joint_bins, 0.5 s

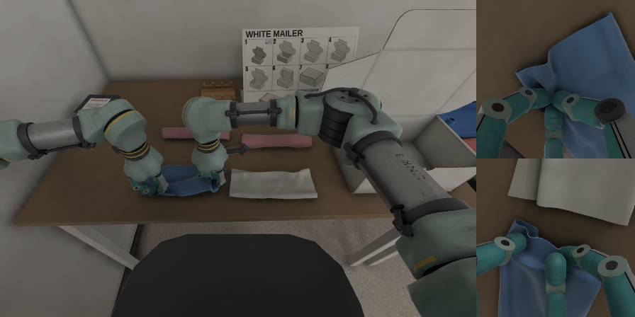R joints 84 2 -96 88 115 -101 -42, 453 75 16, 0 0 -100, -94 34 0, 26, tips 0 -40 147, 10 6 147, 9 -5 129. L joints 81 51 -91 119 -132 103 36, 426 237 20, 0 0 -100, 100 0 0, 5, tips 0 6 145, 10 -8 147, -10 -9 147. Torso joints 303. Base. Head 0 50. Camera 103 2 533, 64 0 -77, 0 -100 0

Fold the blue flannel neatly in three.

128 130 128 129 128 128 128 47 128 128 128 128 128 128 128 128 128 128 131 128 127 129 127 125 0 128 128 128 128 128 128 128 128 128 128 128 128 128 128 128
